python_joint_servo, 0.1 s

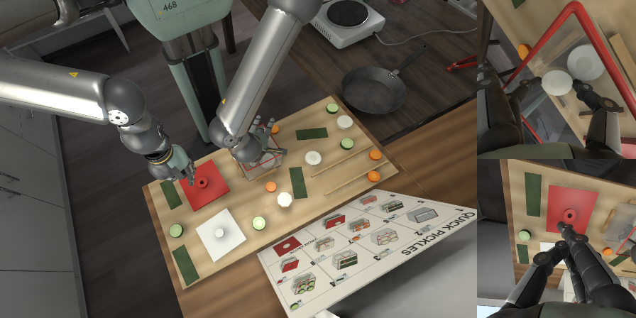R joints 115 43 -125 118 -67 8 56, 464 -227 163, -1 0 -100, -27 96 0, 0, tips 0 25 136, 23 10 156, 0 33 156, -23 9 155. L joints 96 -14 -134 73 -71 38 -54, 428 31 48, -36 33 -87, 62 -61 -49, 48, tips 0 35 145, 23 -97 134, 0 -31 147, -23 -97 134. Torso joints 807. Base. Camera 777 -138 761, -43 11 -90, 44 89 -10
right.servo_j([2.010, 0.743, -2.180, 2.063, -1.161, 0.145, 0.982])
right.gripper.move(0.000)
right.move_thumb(0.000, 0.025, 0.136)
right.move_index(0.023, 0.010, 0.156)
right.move_middle(0.000, 0.033, 0.156)
right.move_ring(-0.023, 0.009, 0.155)
left.servo_j([1.672, -0.245, -2.344, 1.268, -1.241, 0.665, -0.945])
left.gripper.move(0.048)
left.move_thumb(0.000, 0.035, 0.145)
left.move_index(0.023, -0.097, 0.134)
left.move_middle(0.000, -0.031, 0.147)
left.move_ring(-0.023, -0.097, 0.134)
torso.move(0.807)
base.move(0.000, 0.000, 0.000)

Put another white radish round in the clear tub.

right.servo_j([2.007, 0.743, -2.181, 2.063, -1.158, 0.141, 0.982])
right.move_thumb(0.000, 0.030, 0.131)
right.move_middle(0.000, 0.022, 0.155)
left.servo_j([1.666, -0.244, -2.341, 1.264, -1.245, 0.658, -0.946])
left.gripper.move(0.050)
left.move_middle(0.000, -0.032, 0.147)
torso.move(0.809)
